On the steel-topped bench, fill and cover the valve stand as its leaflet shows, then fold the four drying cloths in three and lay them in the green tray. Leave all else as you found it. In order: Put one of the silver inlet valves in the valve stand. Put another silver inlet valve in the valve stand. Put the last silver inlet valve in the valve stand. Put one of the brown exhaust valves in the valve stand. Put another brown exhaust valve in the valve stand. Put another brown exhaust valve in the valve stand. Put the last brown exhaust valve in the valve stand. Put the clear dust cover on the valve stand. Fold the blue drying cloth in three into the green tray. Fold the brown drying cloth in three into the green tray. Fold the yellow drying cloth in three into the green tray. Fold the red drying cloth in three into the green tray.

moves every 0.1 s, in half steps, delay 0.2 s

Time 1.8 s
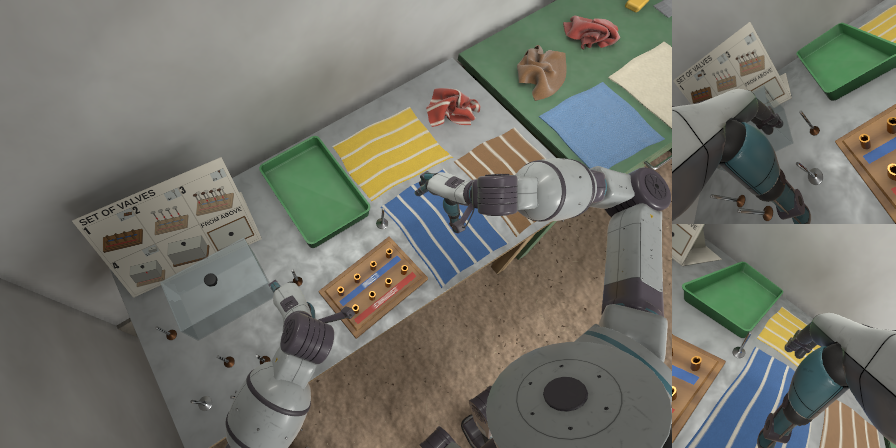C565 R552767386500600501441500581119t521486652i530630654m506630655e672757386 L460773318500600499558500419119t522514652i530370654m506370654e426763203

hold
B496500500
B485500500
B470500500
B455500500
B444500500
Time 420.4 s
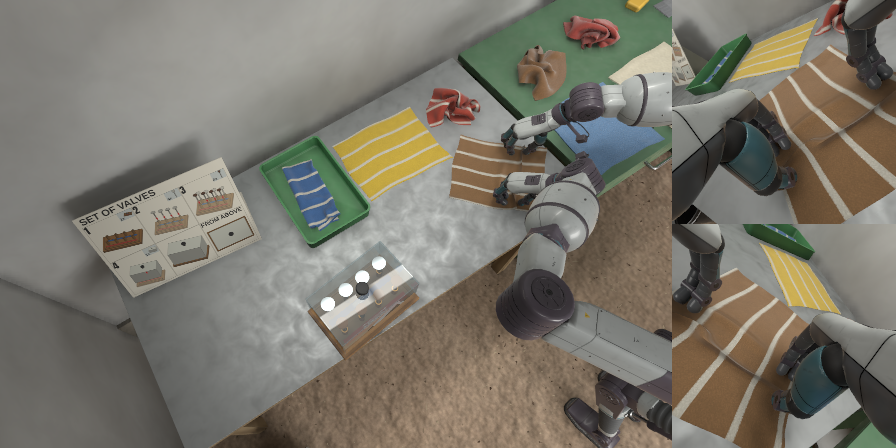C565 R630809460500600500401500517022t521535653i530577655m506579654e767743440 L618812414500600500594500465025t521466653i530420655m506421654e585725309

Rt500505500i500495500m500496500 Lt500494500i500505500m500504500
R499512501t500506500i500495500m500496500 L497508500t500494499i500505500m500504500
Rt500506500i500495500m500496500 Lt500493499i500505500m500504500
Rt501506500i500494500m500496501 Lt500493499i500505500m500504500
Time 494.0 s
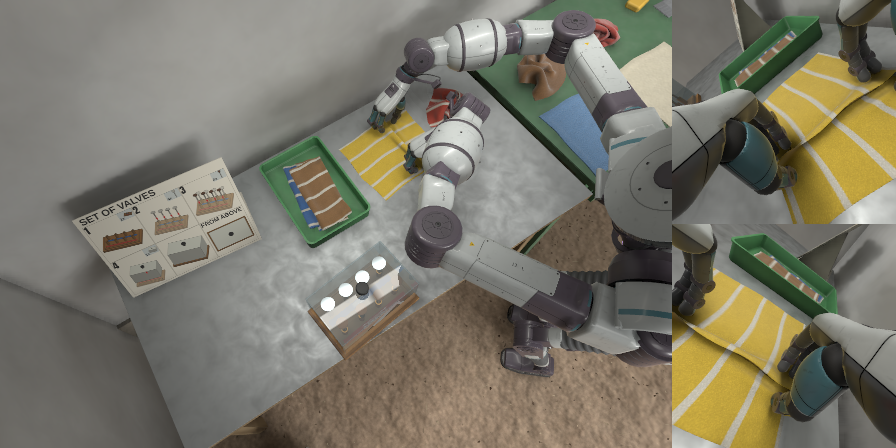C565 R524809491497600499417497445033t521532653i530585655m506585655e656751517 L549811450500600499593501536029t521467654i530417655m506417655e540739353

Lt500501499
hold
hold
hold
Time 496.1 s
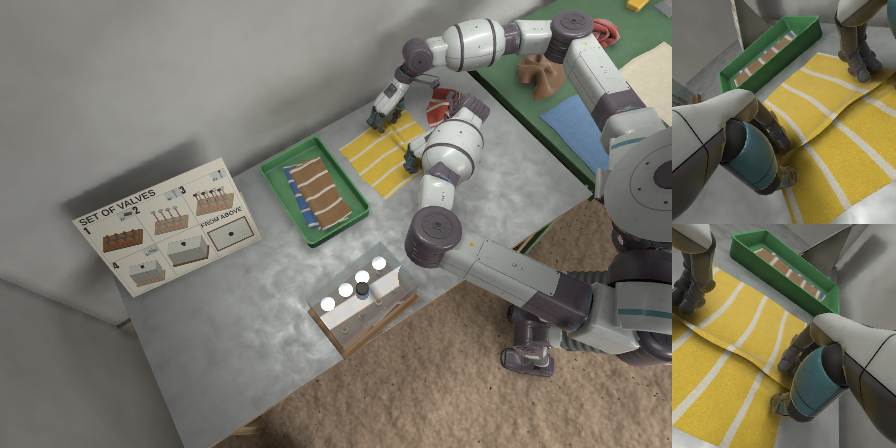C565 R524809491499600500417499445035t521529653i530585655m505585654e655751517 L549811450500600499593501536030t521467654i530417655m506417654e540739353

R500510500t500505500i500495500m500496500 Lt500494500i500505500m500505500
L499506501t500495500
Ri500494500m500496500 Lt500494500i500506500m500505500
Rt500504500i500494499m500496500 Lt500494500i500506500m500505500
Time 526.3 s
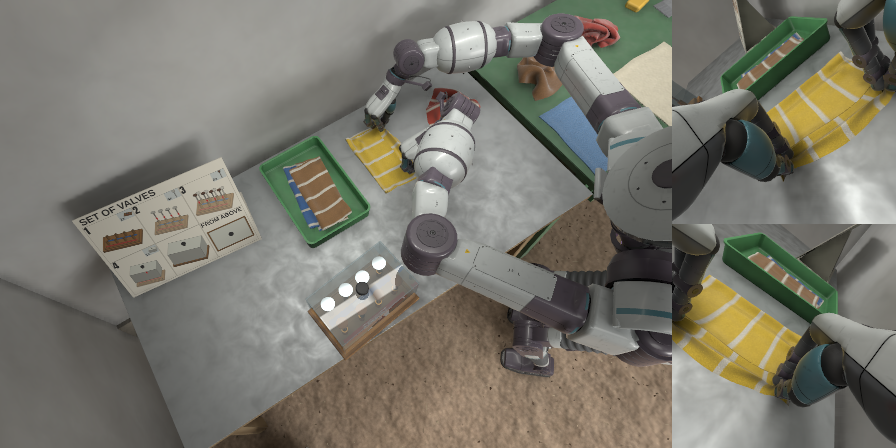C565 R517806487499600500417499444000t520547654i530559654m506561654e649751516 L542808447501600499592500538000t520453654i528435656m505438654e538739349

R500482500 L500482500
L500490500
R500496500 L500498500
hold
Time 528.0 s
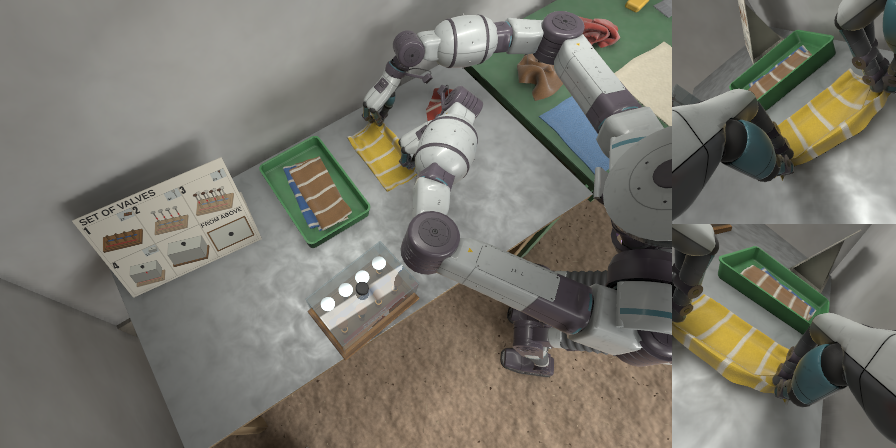C565 R515797486498600499417497444000t520547654i530559654m506561654e647749515 L540799446497600500592502538000t520453654i528435656m505439654e537733346

R480456483499502504500 L480454486501500507500e496468482
R480454483497502506500 L479454484501500507500e496470482
R479454484496500504500 L479454484501500507500e497468483
R480456486496500504500 L480456486501500507500e500450480
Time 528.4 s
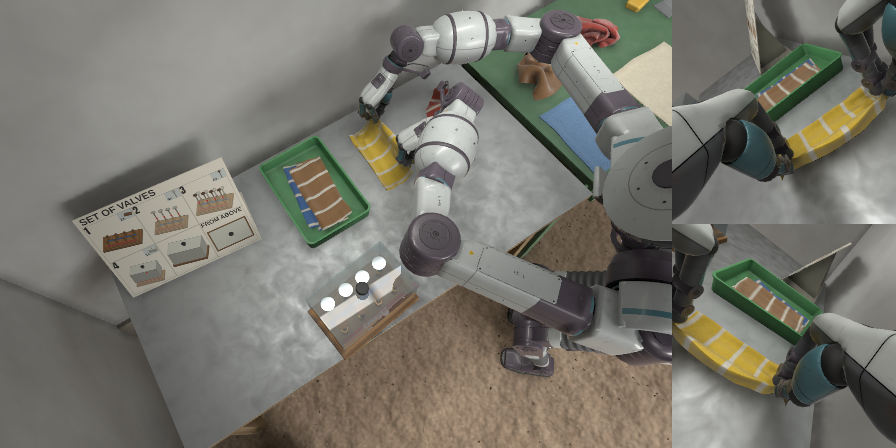C565 R511788482495600497417494445000t520547654i530559654m506561654e644747515 L536790443493600501592507538000t520453654i528435656m505439654e536727343

R477456486e484484496 L479456487501500507500e503430483
R479458487499500504500e480484494 L480456486500500508500e513420484
R477454486497500506500e480484494 L479454484501500507500e514418483
R479456484 L479454484501500507500e517418480
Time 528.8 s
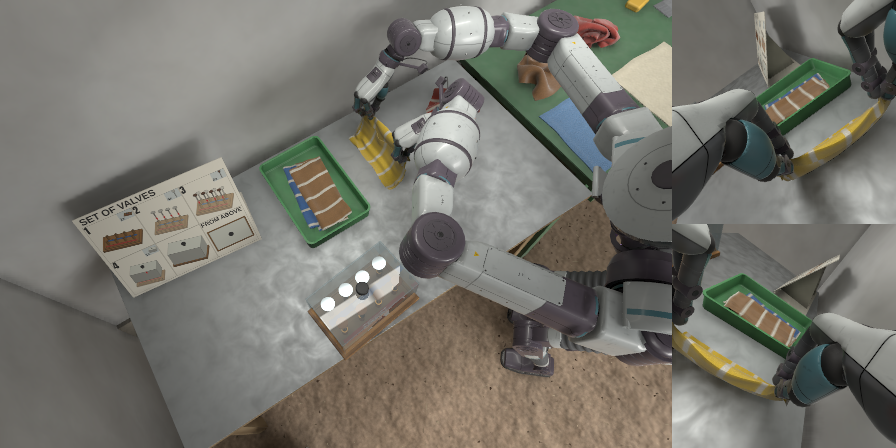C565 R507779479493600495417491445000t520547654i530559654m506561654e640744514 L531781441488599502592511538000t520453654i528435656m505439654e537715339

R476454484497500506500 L479454484501500507500e518422479
R477456486 L479454484501500507500e514442480
R479458487496500504500 L479456484501500507500e506464475
R479456484496500504500 L479456484501502507500e503474477
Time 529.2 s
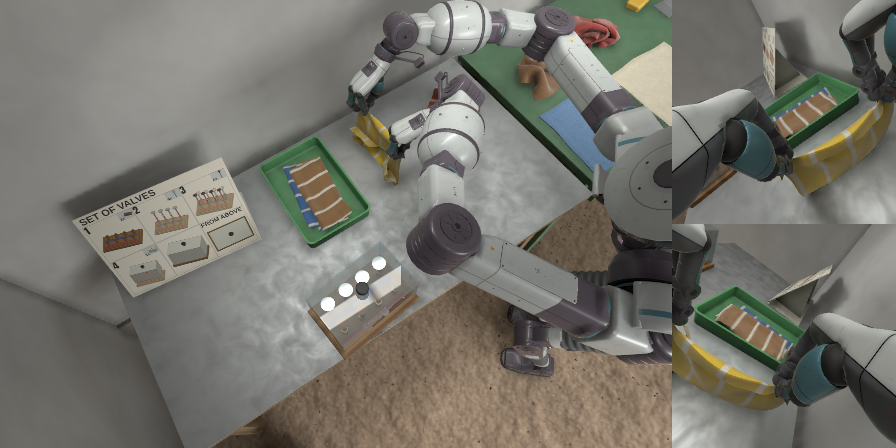C565 R502770476489599493418487445000t520547654i530559654m506561654e636742512 L527772437482598503591515538000t520453654i528435656m505439654e541700336

R476456484497500506500 L479456484501502507500e503474477
R477454486497500506500 L479454484501500507500
R479456487497500506500 L479456484501500507500
R479456487497500506500 L477456486501500507500
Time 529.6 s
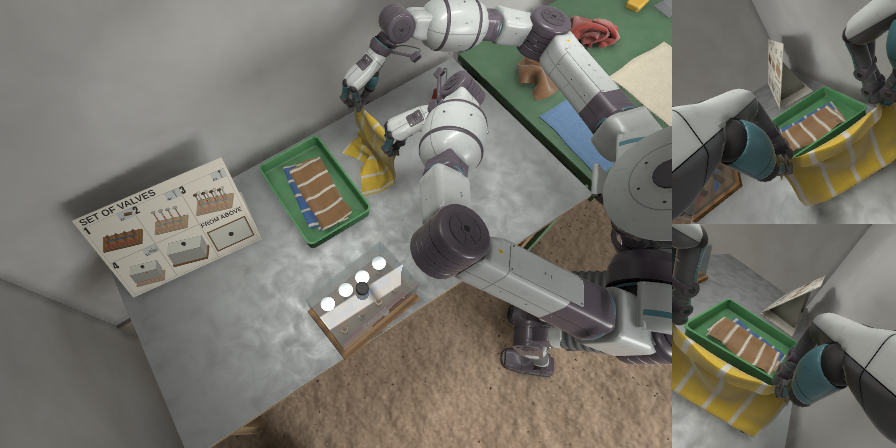C565 R498761473486599491418483445000t520547654i530559654m506561654e632740511 L522763434478597504591519537000t520453654i528435656m505439654e541695331

R479458487497502506500 L477458486501500507500
R479458487496500504500 L479456484501502507500e507474479
R480458486496500504500 L480458486499502507500e508472480
R482460487499500504500 L480460486500500506500e507476482
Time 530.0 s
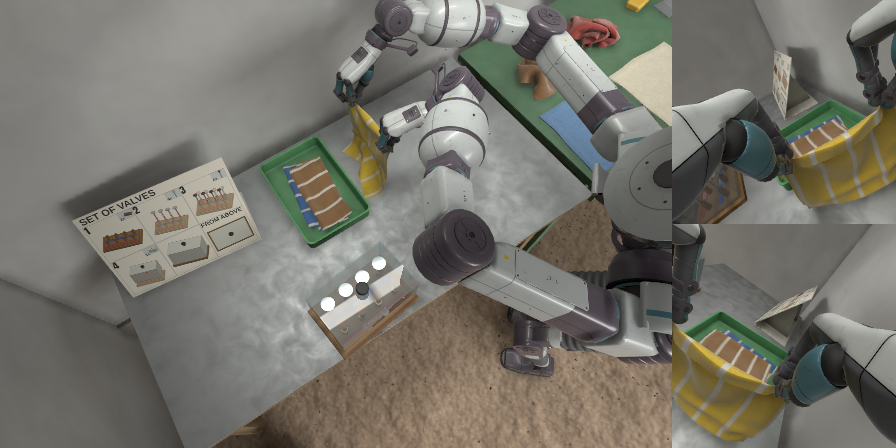C565 R493752470483598488418479446000t520547654i530559654m506561654e628738509 L518754431473596505590523538000t520453654i528435656m505439654e542690326

R483462489499500504500 L482464487500500506500
R483468489499500504500 L483466489500500506500
R484470490 L484468490500502506500
R486472492497500503500e487484493 L486470492501500504500
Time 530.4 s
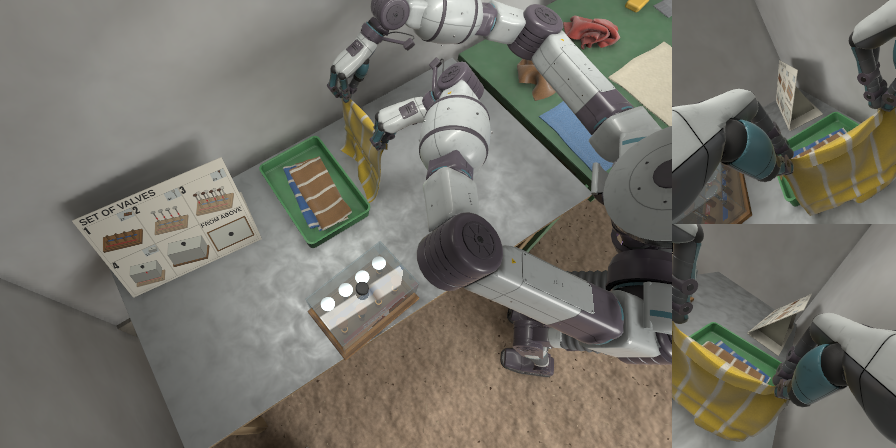C565 R490744468480597487419476446000t520547654i530559654m506561654e624736507 L514746429469595505589527537000t520453654i528435656m505439654e543686323

R487474493497500503500 L489474492501500504500
R490476493 L490478493e496504487
R492480494500500503500 L490482493e494508489
R490484496 L490484493500500503500
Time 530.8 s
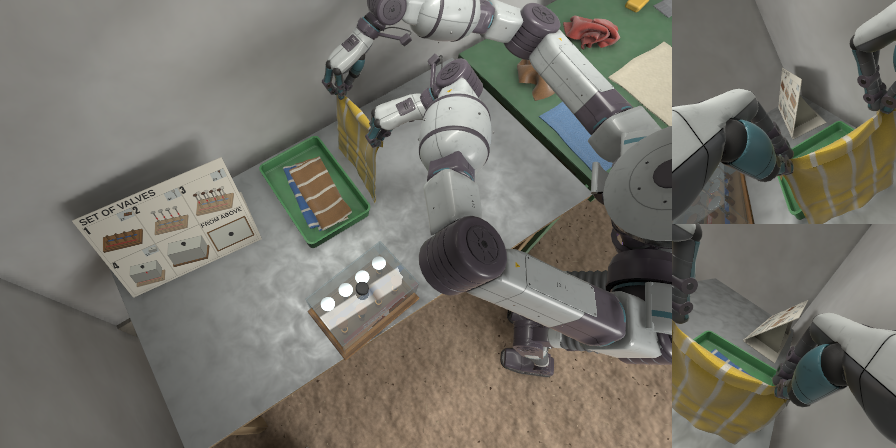C565 R487739466479597485420474446000t520547654i530559654m506561654e621733506 L511740427466594505588529537000t520453654i528435656m505439654e543685320

R492486497499500501500 L492484494
R496488496 L496488496
R497488497499500501500 L496490499
R497492497 L497494500
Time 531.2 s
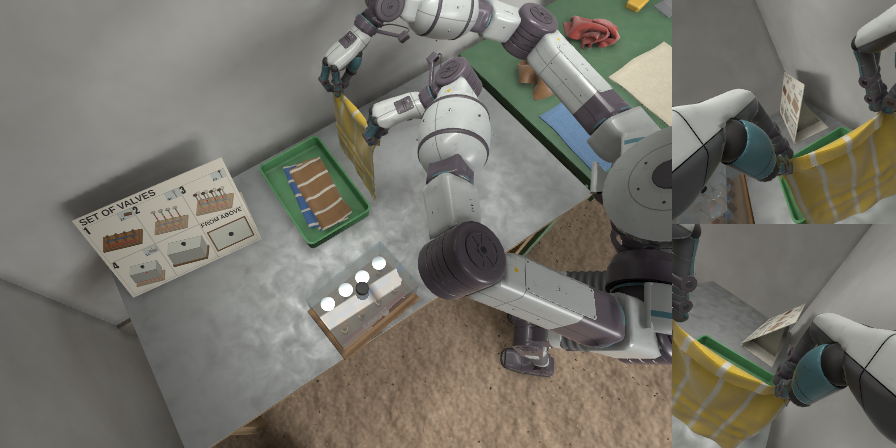C565 R485735465478596485420473446000t520547654i530559654m506561654e619732505 L509737425465594505588530537000t520453654i528435656m505439654e543685318

hold
L500500500
hold
hold
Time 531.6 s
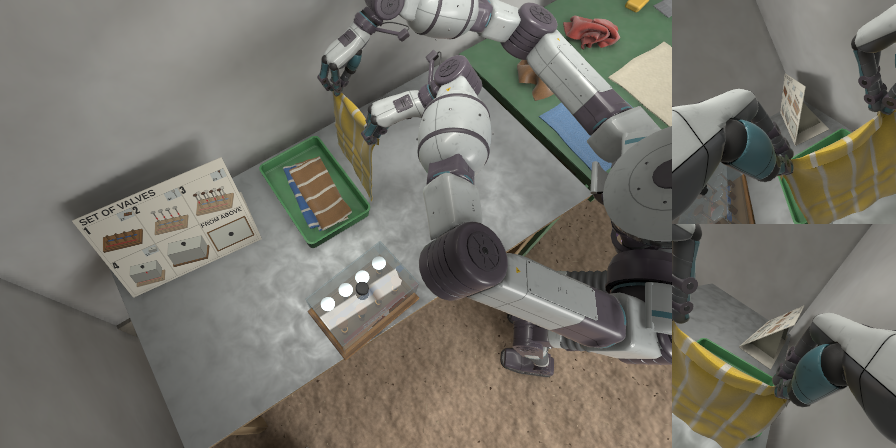C565 R485734465477596485420472446000t520547654i530559654m506561654e619732505 L509736425465594505588530537000t520453654i528435656m505439654e543684318

hold
hold
hold
hold
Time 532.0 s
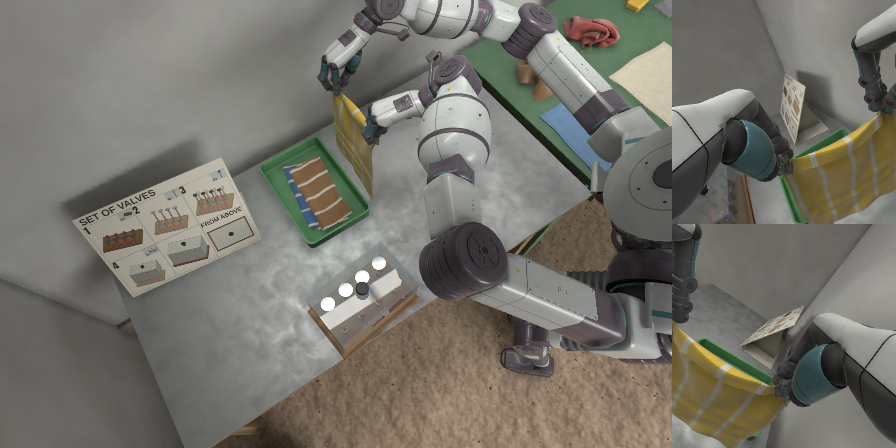C565 R485734465477596485420472446000t520547654i530559654m506561654e619732505 L509736425465594505588531537000t520453654i528435656m505439654e543684318

hold
hold
hold
hold
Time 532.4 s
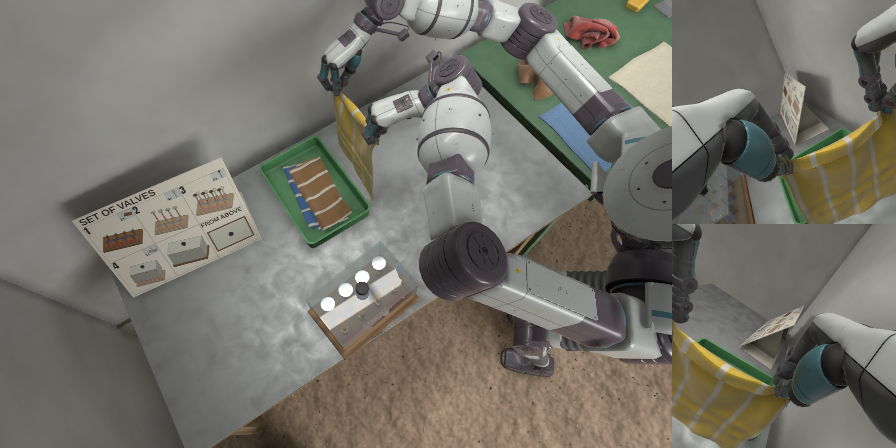C565 R485734465477596485420472446000t520547654i530559654m506561654e619732505 L509736425465594505588531537000t520453654i528435656m505439654e543684318

hold
hold
hold
hold
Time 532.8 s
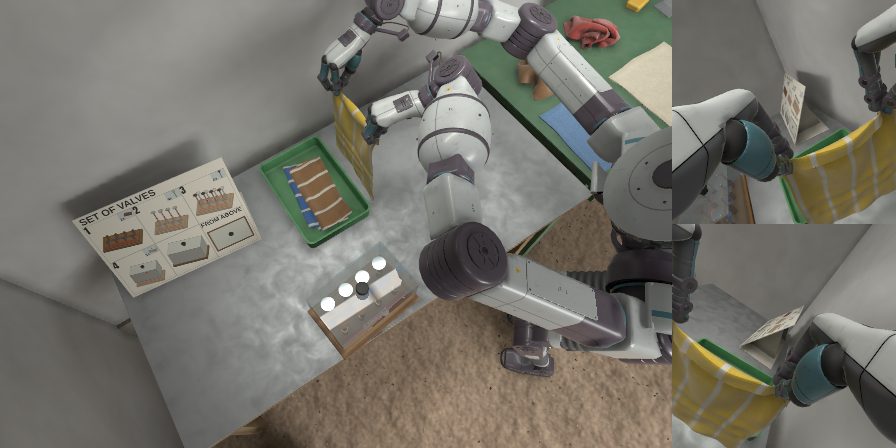C565 R485734465477596485420472446000t520547654i530559654m506561654e619732505 L509736425465594505588531537000t520453654i528435656m505439654e543684318

hold
hold
hold
hold
hold
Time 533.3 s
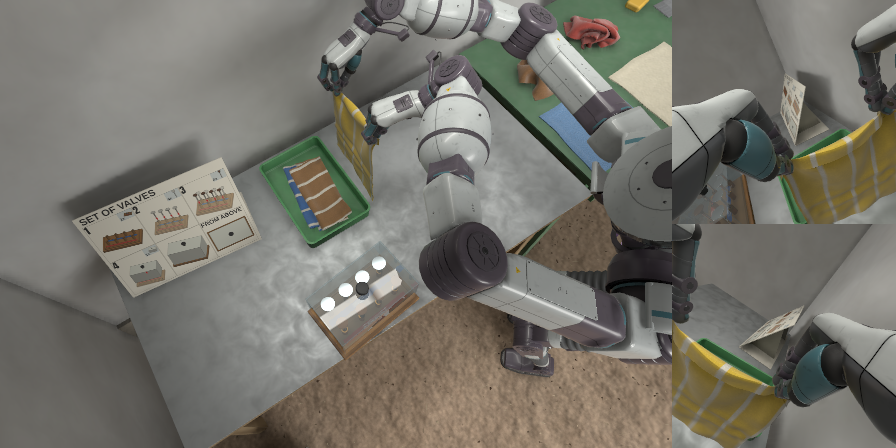C565 R485734465477596485420472446000t520547654i530559654m506561654e619732505 L509736425465594505588531537000t520453654i528435656m505439654e543684318

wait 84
R501508501 L501508501
R503516503501502499500 L503516503
R506526503 L506526503500500497500
R508530506501500496500 L508530506500500494500
R517536511503500494500 L516536510500500494500
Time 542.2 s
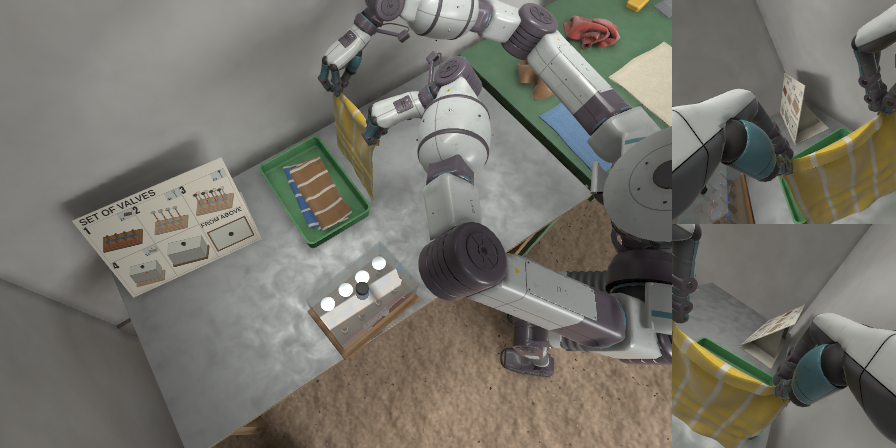C565 R485736465477596485420473447000t520547654i530559654m506561654e620733505 L509738426465594506588530537000t520453654i528435656m505439654e542686319

R524538518503500494500e524504513 L524538516500500494500e496516518
R533536524504500496500 L533536521501500493500e500510523
R535530527504500496500 L537530525503500494500
R540528528503500494500 L540528525503500494500
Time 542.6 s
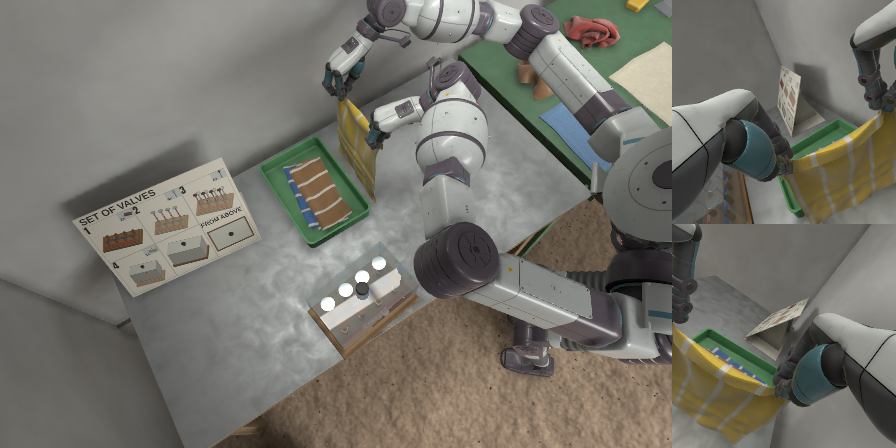C565 R489744468481597487419477446000t520547654i530559654m506561654e624735507 L513746428469595506589527537000t520453654i528435656m505439654e541689322

R537530525503500494500 L540532525
R535532527503500494500 L537534525500500494500
R535536524503500494500 L535534524501500493500
R537536525503500494500 L535534524503500494500
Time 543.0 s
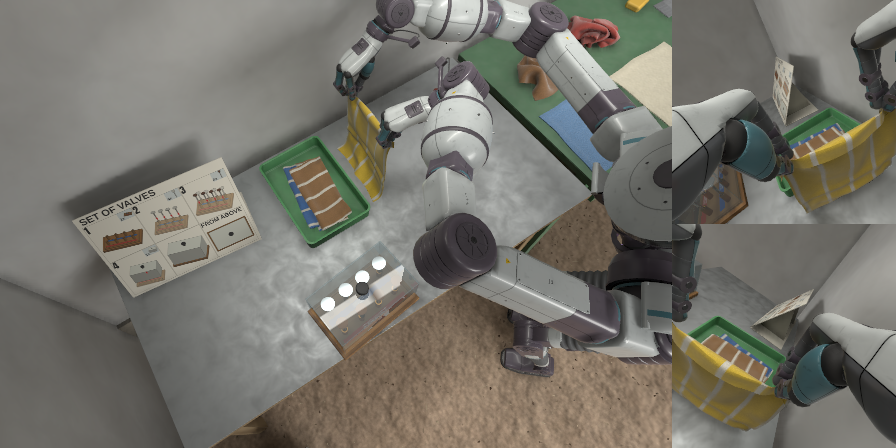C565 R497749473483598490418481446000t520547654i530559654m506561654e631737510 L521752433472596507590523537000t520453654i528435656m505439654e541693328

R537536525503500494500 L535536524503500494500
R535534524503500494500 L535536524e503516528
R534536525503500494500 L534536525503500494500e504514530
R534536525 L533536524501500493500
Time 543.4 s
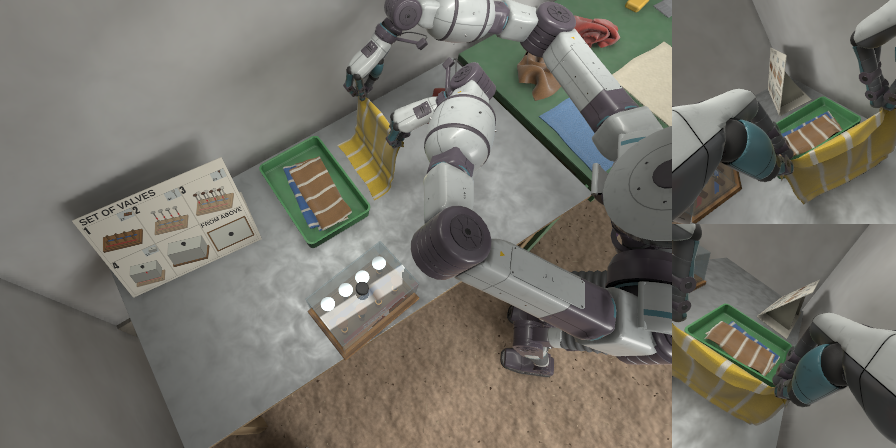C565 R504757478487599492418485446000t520547654i530559654m506561654e638739513 L528759438477597509591519537000t520453654i528435656m505439654e541697334

R534536523501500496500 L533538524501500493500
R534538523503500494500 L533538521500500494500
R533538521 L531538523501500496500
R531540523503500494500 L531540523503500494500
